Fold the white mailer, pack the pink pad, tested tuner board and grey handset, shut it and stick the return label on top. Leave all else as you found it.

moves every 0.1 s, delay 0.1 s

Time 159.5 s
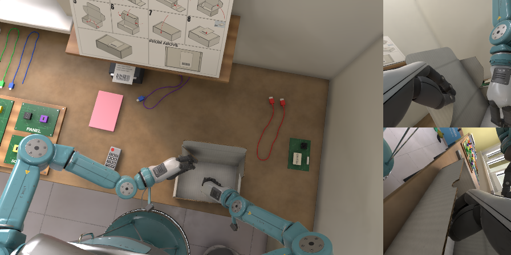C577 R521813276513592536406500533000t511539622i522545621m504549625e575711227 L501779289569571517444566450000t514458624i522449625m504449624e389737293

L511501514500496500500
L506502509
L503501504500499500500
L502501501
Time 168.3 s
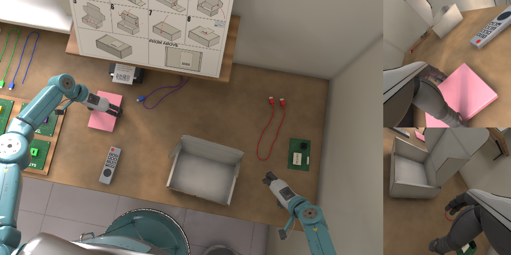C577 R570786267500600500455500589072t515503624i521591626m504590625e573688198 L417811345500600500402500522096t515509624i521398625m504398625e373736293

L494486473e457478495
L493482465e454476490
L493476463e458475488
L494475465e465476487
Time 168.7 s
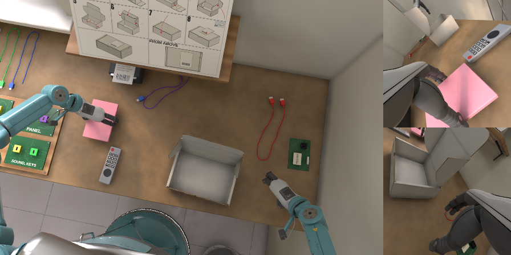C577 R570786267500600500455500589072t515503624i521591626m504590625e573688198 L415805333500600500402499522096t515509624i521398625m504398625e356727291

L496483478
hold
hold
L501500500
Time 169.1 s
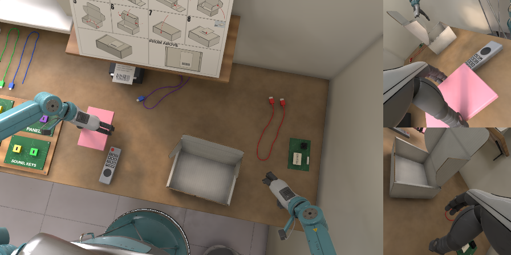C577 R570786267500600500455500589072t515503624i521591626m504590625e573688198 L413799325500600500402500522096t515509624i521398625m504398625e346721287

R499499500
R499500502 B500500499
R498500504500499500500 B500500497
R497500506 B500500494
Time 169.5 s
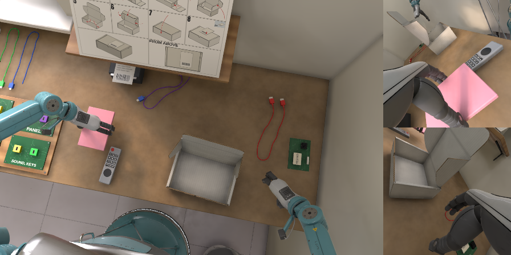C577 R569786268500600500455500589072t515503624i521591626m504590625e573688198 L414799325500600500403500522096t515509624i521398625m504398625e347721288

R495500508500498500500 B500500491
R494500510500497500500 B500500489
R493500512500497500500 B500500487
R492500514500497500500 B500500485
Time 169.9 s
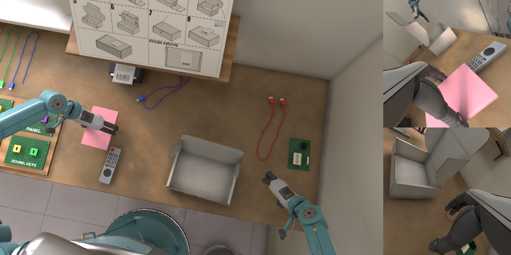C577 R569786268500600500455500589072t515503624i521591626m504590625e574688197 L418799326500600500403500525096t515509624i521398625m504398625e349721290

R491500516500497500500 B500500483
R490500517501496500500 B500500481
R489500519501496500500 B500500480
R488500520500496500500 B500500479
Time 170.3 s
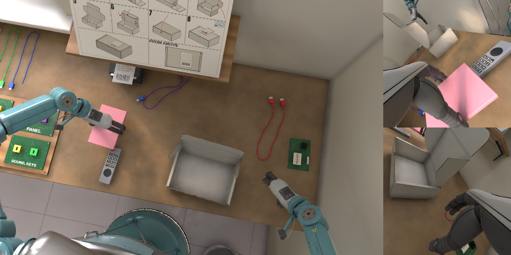C577 R570786268500600500455500589072t515503624i521591626m504590625e575689196 L425799327500600500405500530096t515509624i521398625m504398625e354721294

R488500521500495500500 B500500478
R487500521500495500500 B500500477
R487500521500495500500 B500500477
R487500522500495500500 Lt501487503i500508502m500504501 B500500477
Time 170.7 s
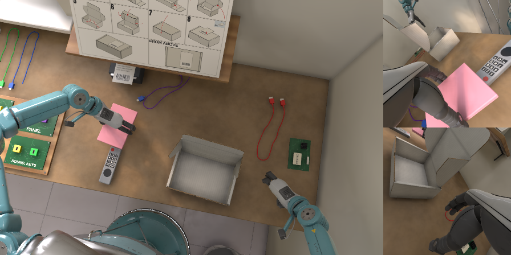C577 R569786268500600499455501589072t515503624i521591626m504590625e575690195 L434799328500600500407500537096t515509624i521398625m504398625e361721300

R487500522501495500500 B500500477
R487500521501496500500 B500500477
R488500520500496500500 B500500478
R489500520500496500500 B500500479
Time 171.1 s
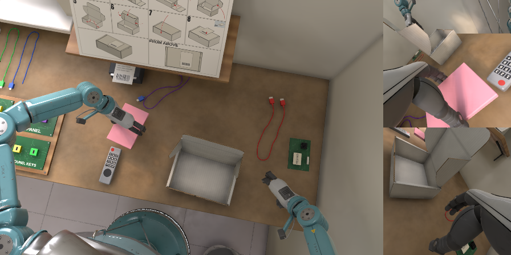C577 R569786268500600500455500589072t515503624i521591626m504590625e575691195 L444799328500600500410500543096t515509624i521398625m504398626e369721305

R489500519500496500500 B500500480
R490500517501496500500 B500500481
R491499515501496500500 B500500483
R491500513500497501500 B500500485
